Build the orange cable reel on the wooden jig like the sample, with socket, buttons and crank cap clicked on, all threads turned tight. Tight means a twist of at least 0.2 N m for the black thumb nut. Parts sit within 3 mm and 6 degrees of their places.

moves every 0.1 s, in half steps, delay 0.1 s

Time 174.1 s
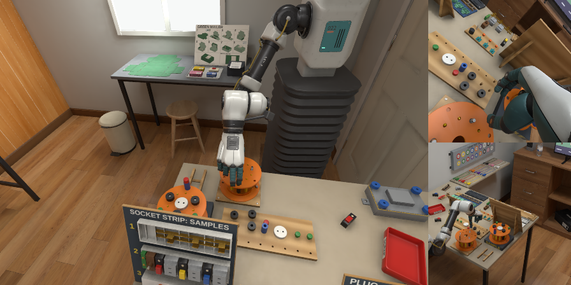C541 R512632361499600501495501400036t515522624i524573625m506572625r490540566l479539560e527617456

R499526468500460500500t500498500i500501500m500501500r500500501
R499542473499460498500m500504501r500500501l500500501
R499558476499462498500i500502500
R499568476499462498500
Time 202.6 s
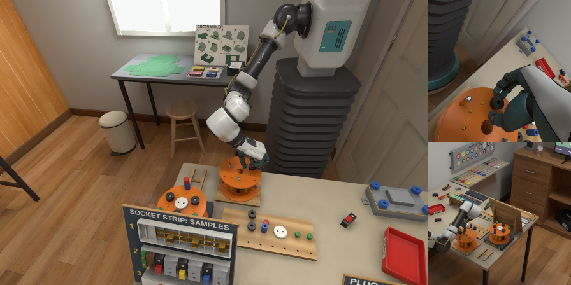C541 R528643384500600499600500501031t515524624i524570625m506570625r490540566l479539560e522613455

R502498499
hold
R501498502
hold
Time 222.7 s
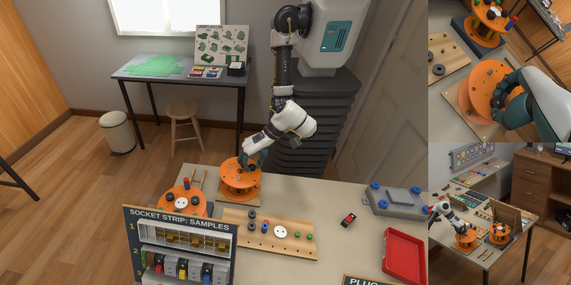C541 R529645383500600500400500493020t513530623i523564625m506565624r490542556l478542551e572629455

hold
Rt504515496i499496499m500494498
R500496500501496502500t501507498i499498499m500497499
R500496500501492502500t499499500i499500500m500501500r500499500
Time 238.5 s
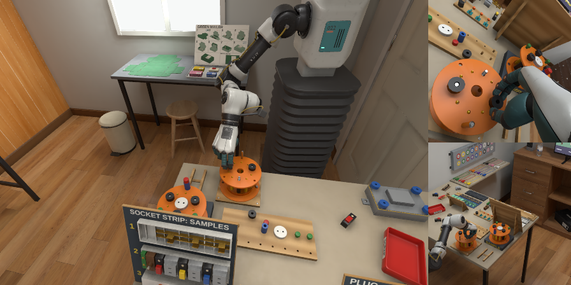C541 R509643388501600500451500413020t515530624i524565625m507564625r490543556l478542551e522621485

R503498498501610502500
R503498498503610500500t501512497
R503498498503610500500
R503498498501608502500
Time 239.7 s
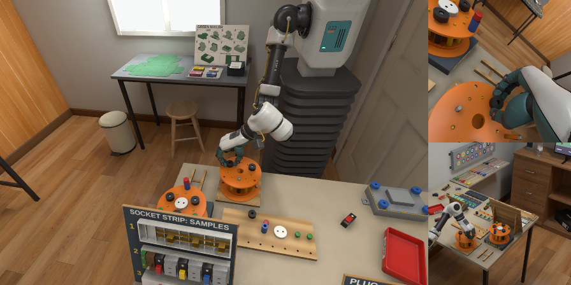C541 R509643387500600500401500516021t514529624i524565625m507564625r490543556l478542551e553627454

R503496500500436500500t499496500i500503500m500504500
R503496500500404500500t500496500i500504500m500504500
R502496503500392500500m500503500
R501496504500390500500t501498500i500502500r500498503l500499503
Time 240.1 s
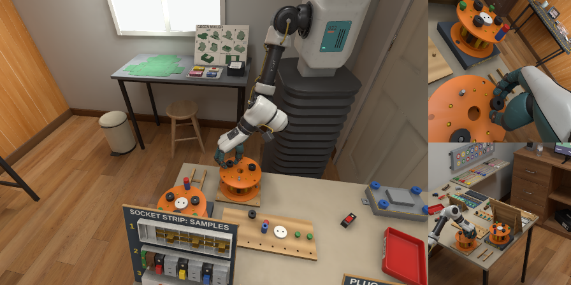C541 R509643387500600500410500457029t514525624i524569625m507569625r490543556l478542551e545630469

R501496504499390498500r500497504
R502496503499392498500i500501500m500501500r500498507l501498506
R504496502499396498500l501499503
R504496499499400498500r500500504
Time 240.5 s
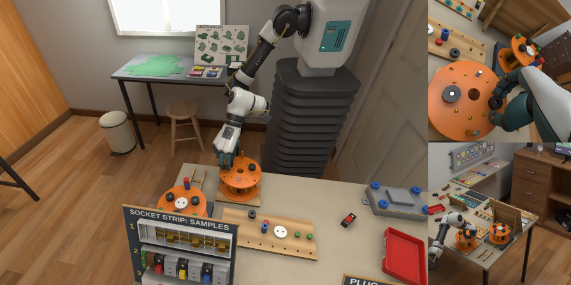C541 R509643388499600501467500406031t515524624i524570625m507570625r490540563l479539556e516617488

R503496500499406498500l500500502
R502496499500414497500r500500502
R500496500500418497500r500500502
R499496498499420498500l500500502
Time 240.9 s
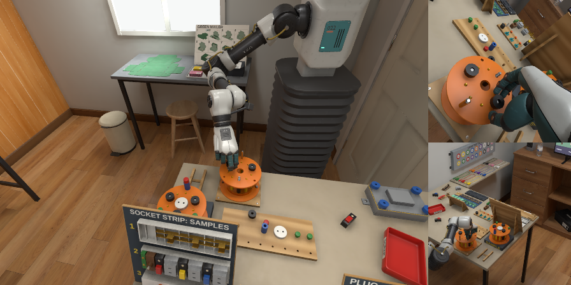C541 R510643388500600501532501405031t515524624i524570625m507570625r490540565l478539558e498596490

R499496498499422498500
R499496498502418499500
R500496497500410500500
R503496498499402498500
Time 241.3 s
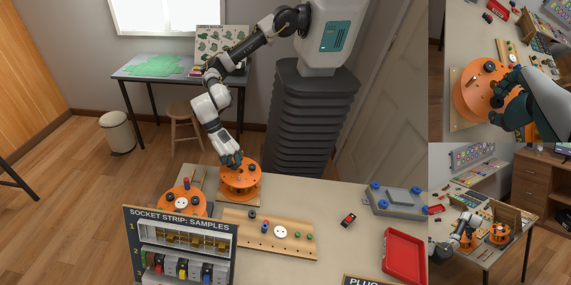C541 R509643388499600500580501440031t515524624i524570625m507570625r490540566l478539559e501600478

R503496500500394500500
R503496500500404500500
R504496499502442499500
R501496502503480500500
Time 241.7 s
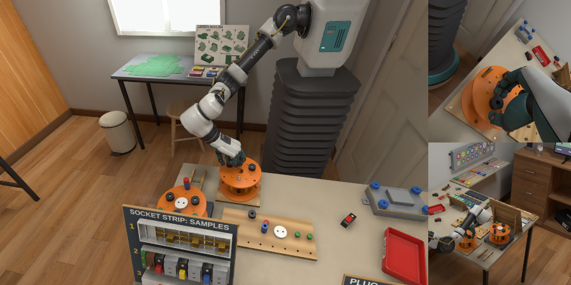C541 R509643387501600499600499499032t515524624i524570625m507570625r490540566l478539559e512605457

hold
hold
hold
hold
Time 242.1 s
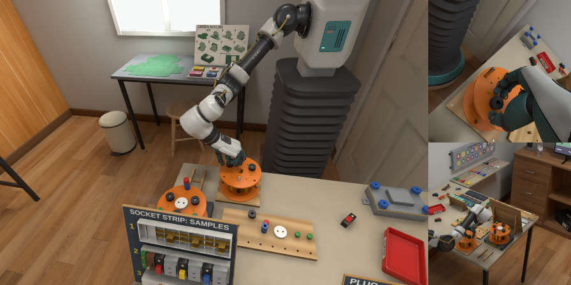C541 R509643387500600500600500500032t515524624i524570625m507570625r490540566l478539559e512605456

R503498500
hold
R501498502
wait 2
Rt500502500i500498500m500498500
Rt500505500i500496500m500495500
R502496503i500496500
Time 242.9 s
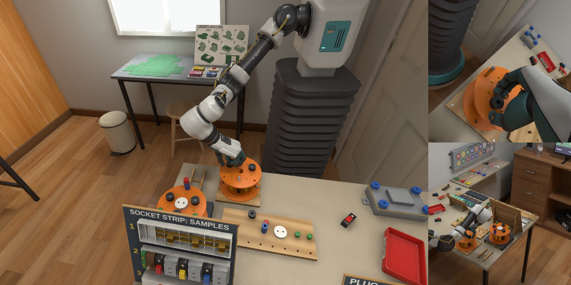C541 R509643387500600500600500500029t515525624i524569625m507569625r490540566l478539559e512605456

Rt500505500i500496500m500495500
Rt501500500i500501500m500499500
Rt501505499i500498500m500497499r500500499l501500499
Rt501510497i499496499m499495498r500500497l501500497
Rt501512496i499494498m499494497
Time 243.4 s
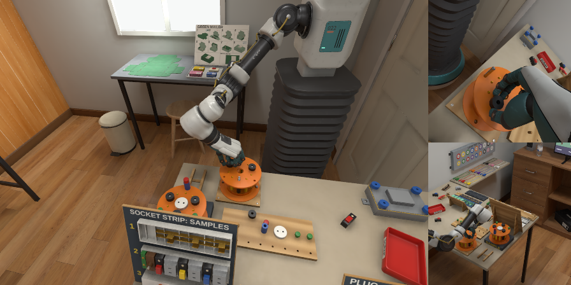C541 R509643387500600500600500500022t515529624i524565625m507566626r490540566l479539559e512605457

Rt501511497r500500497l501500497
R501498502498530501500t501511497i499494499m500493498r500500497
R501498502500574503500r500500497l500500498
R500496503500598503500t501512497m500493498r500500497l500500498
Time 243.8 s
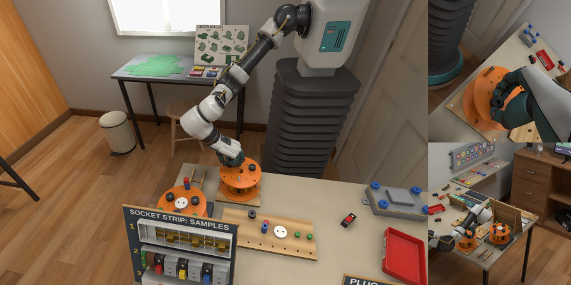C541 R509644387500600500599500485020t515531624i524565625m506565625r490540562l479539555e508605465

R500498503500600500500t501513496i499492498m500492497r500500497l500500498
R501498502499594498500t501515495i499491497m500490496l500501498
R500498500498588501500i499490497r500501498l500501498
R500498500498584501500
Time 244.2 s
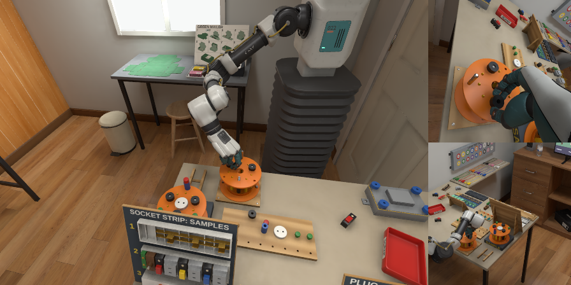C541 R509644388500600501565501424019t515532624i524565625m506566625r490540558l479540553e498597485

R502498499498582501500r500501498l500501499
R502498499498580501500
R502498499498580501500
R500498497500586500500t500510497i498494498m500494498r499502499l500501499
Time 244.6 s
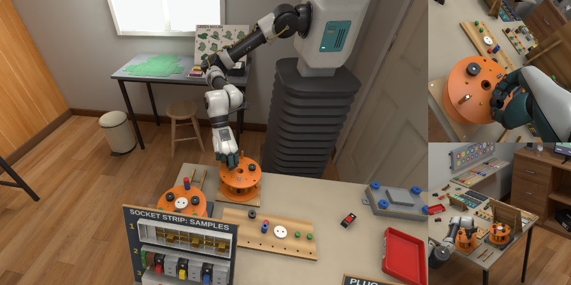C541 R509644388500600500512500401019t515531624i525564625m506565625r490541557l478541551e502602492

R500498497501596502500t501512497m500493498
R500498497501602502500t501516495i498492497m499492497
R500498497501606502500t501517495i499492498
R500498497501608502500
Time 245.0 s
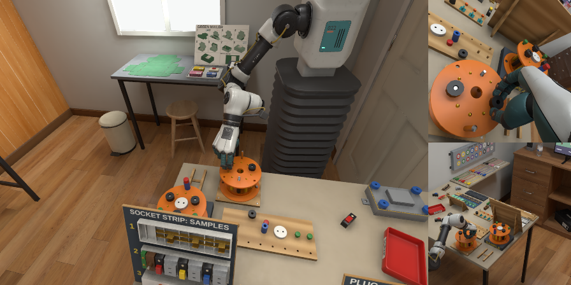C541 R509644387502600500444501417019t515530624i524564625m506564625r490543556l478542550e529626481

R500498497502610503500
R499500498502612503500
R499498498502612503500
R499498498501594502500
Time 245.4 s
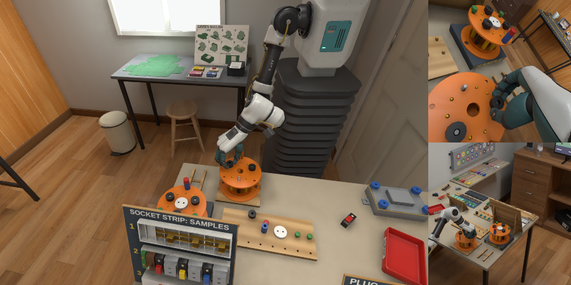C541 R509644387501600499401501484019t514530624i524563625m506564625r490543556l478542550e551629460

R500498500501552502500
hold
hold
R500496500502496499500t503515496i498495499m500493498
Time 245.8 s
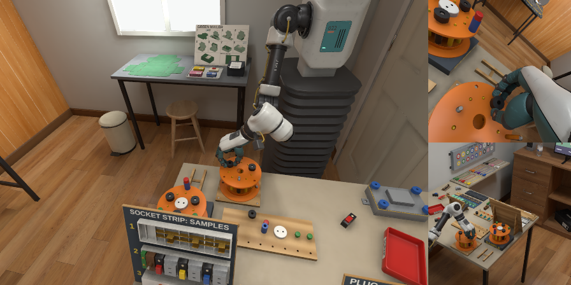C541 R509644387500600499402500517019t513530624i524563625m506564625r490543556l478542550e553627454

R500496500502486499500t501506498i499498499m500497499
R498496501500450500500t500499500i500501500m500501500
R500496503498410501500t500497500i501502500m500503500
R501496504498392501500t500496500i501505500m500505500
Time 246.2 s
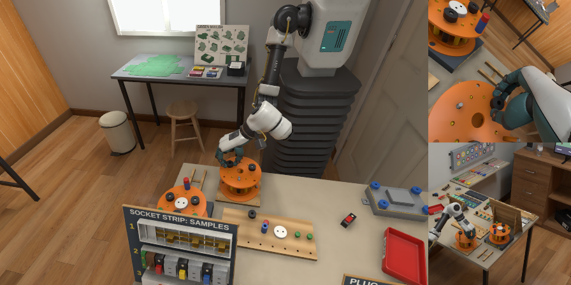C541 R509644387501600500400501492022t513527624i524564625m506565625r490543556l478542550e549630462

R501496504500388500500
R501496502500388500500
R503496500499392498500t500499500i500502500r500499502l500499501
R504496502499394498500t501499500r501497503l501497503
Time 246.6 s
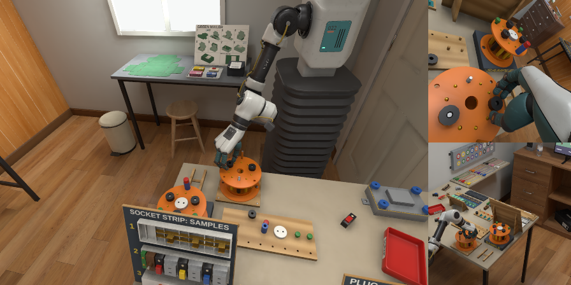C541 R509644387500600501437500423030t513524624i525568625m506569625r490543556l478542550e526624482

R506496501499396498500i499501500m501501500r500498506l500498504
R506496501499402498500r500499504l501499506
R503496500499412496500t501500500i499501500r500500503l501499505
R502496499500418497500r500500502l501499504
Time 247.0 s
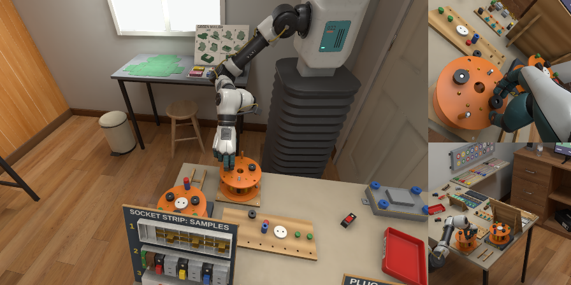C541 R509644388499600501505501400031t514524624i524569625m506570625r490540562l478540556e501601491

R499496498499420498500r500500502l500500502
R500496497499420498500r500500502
R499494498499418498500r500500502l500500501
R502496499499412498500r500500502
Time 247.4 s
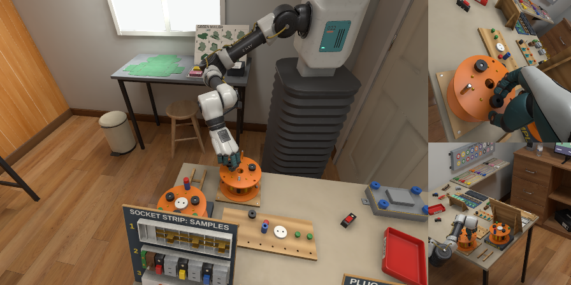C541 R509644388499600501560501420032t515524624i523570625m506570625r490540564l478539559e499597483

R502496499500406500500
R504496499500396500500
R504496499500396500500
R504496499502428499500
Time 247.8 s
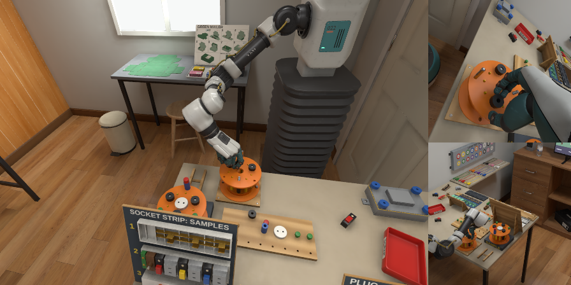C541 R508644387500600499598500478032t515524624i523570625m506570625r490540566l479539560e509605461

hold
R501496504501494502500
hold
hold
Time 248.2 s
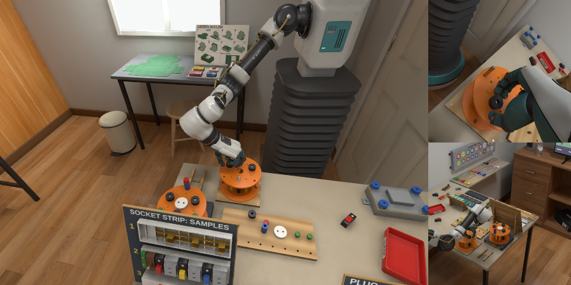C541 R509643387501600500600499501032t515524624i523570625m506570625r490540566l479539560e512605456

Rt500504500i500497500m500496500
R501498502
Ri500497500m500496500
Rt500503500i500497500m500495500
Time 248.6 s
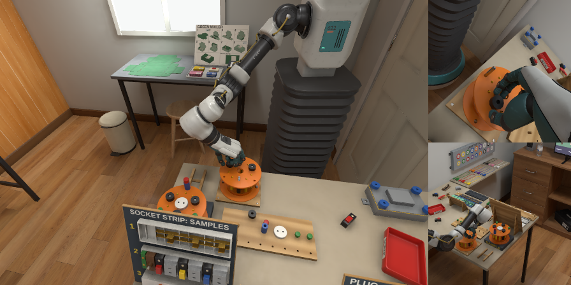C541 R509644387500600500600500501026t515527624i523568625m506567625r490540566l479539560e512605456

Rt500503500i500497500m500501500
Ri500496501m500501500
Ri501500500m500497499
Rt501506498i500497499m500493498r500500498l500501498
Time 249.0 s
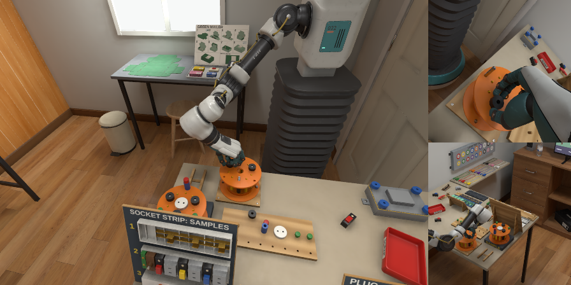C541 R509643387500600500600500500023t515529624i524566626m506568625r490540566l479539560e512605456

R501498502501506502500t501511497i499495498m499491498r500500497l501500497
R501498502500540503500t501512496i499494498m499492497r500500497l501501497
R501498504498580501500t501514496i499493498m500491497r500500497l501501497
R501498504498600501500t501514496i499492498m500491497r500500497
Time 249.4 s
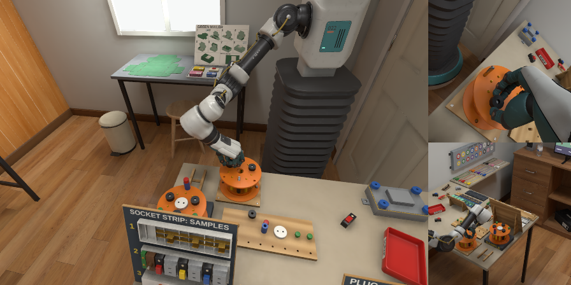C541 R509644387499600501598501481019t515531623i524565625m506565625r490540563l479540557e507604466

R500498503500600500500r500500497l500500498
R501498502500594500500r500500497l500500498
R501498502498586501500l500500498
R503498500498582501500r500501498l500501498
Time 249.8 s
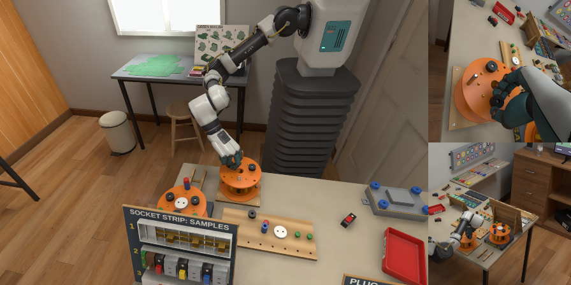C541 R509644388500600501562501422019t515532623i524566625m506566625r490540559l479540554e498596485

R503498500497580500500
R502498499497580500500
R502498499500582500500r500501499l500501499
R503498498501588502500
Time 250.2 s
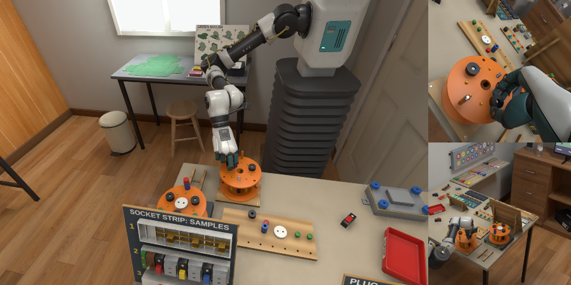C541 R509644388501600500509500400019t516531624i524565625m506565625r490541557l478541552e503603492

R503500498501596502500t500512496i498493498m500492497r499501499
R500500497501602502500t500509497i498495498m500494497r499501499l500500499
R499498498501606502500t500512496i498494498m500493497
R502498499501610502500t501516495i499493498r500501499
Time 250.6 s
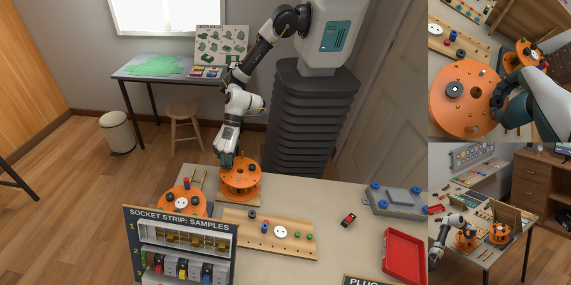C541 R509644387501600500441501419020t516530624i523564625m506564625r490542556l478542551e531626480

R502498499502610503500i499494498
R500498500502612503500
R499498498501610502500
R499498498501586502500
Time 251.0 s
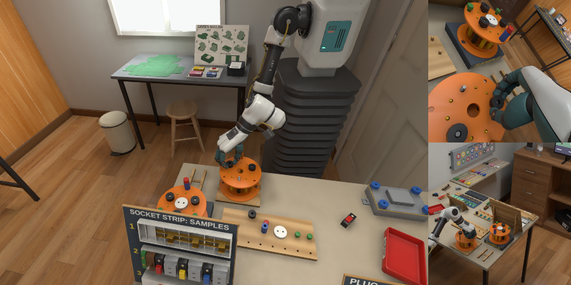C541 R509644387501600499401501488019t515530624i523564624m507564625r490543556l478542551e551629459

R500496500501542502500
R498496501501512502500
hold
hold
